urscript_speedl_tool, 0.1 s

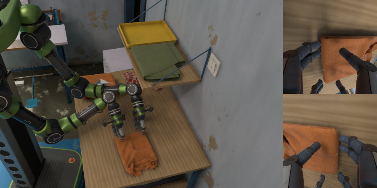R -53 1159 846, 12 97 -20, -45 24 86, 41, tips 0 -30 146, 12 29 147, -12 29 147. L 65 1161 902, 10 95 -28, 33 -30 -89, 41, tips 0 30 146, 12 -29 147, -12 -28 146. Base. Camera 2057, 4 70 72, 100 -6 0

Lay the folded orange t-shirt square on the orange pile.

speedl(in_tool([0.000, 0.000, 0.000, 0.00, 0.00, 0.00]), a=5) # right
rq_move(172) # right
set_thumb([0.000, 0.000, 0.000]) # right
set_index([0.000, 0.000, 0.000]) # right
set_middle([0.000, 0.000, 0.000]) # right
speedl(in_tool([0.000, 0.000, 0.000, 0.00, 0.00, 0.00]), a=5) # left
rq_move(172) # left
set_thumb([0.000, 0.000, 0.000]) # left
set_index([0.000, 0.000, 0.000]) # left
set_middle([0.000, 0.000, 0.000]) # left
set_base([0.000, 0.000, 0.00])
